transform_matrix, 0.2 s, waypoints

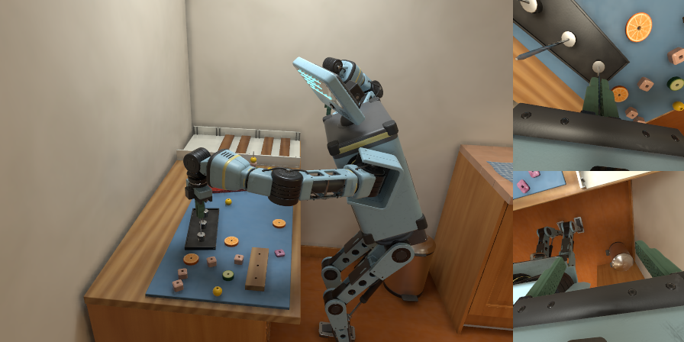R 157 -395 1195, 0 0 -100, 1 -100 0, 110. L 630 330 1012, 0 0 -100, -62 79 0, 3. Base. Camera 338 1461 1761, 8 -89 -45, -99 -10 2
right matrix: 1.000 0.006 0.002 0.157 0.006 -1.000 -0.001 -0.395 0.002 0.001 -1.000 1.195; gripper: 0.110
left matrix: -0.786 -0.619 0.001 0.630 -0.619 0.786 -0.001 0.330 0.000 -0.001 -1.000 1.012; gripper: 0.003
base: 0.000 0.000 0.000

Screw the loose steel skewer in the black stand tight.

right matrix: 1.000 0.006 0.002 0.157 0.006 -1.000 -0.001 -0.396 0.002 0.001 -1.000 1.195
left matrix: -0.981 -0.196 0.004 0.631 -0.196 0.981 -0.009 0.329 -0.002 -0.010 -1.000 1.013; gripper: 0.000
